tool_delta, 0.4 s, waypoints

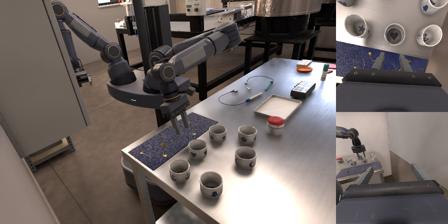R -476 341 964, 40 7 -91, -92 -2 -40, 110. L 6 457 682, 21 96 -17, -63 0 -78, 42. Camera 545, -5 49 87, 99 11 0

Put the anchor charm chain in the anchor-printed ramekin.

R500500500500500500500 L435511528500481500500
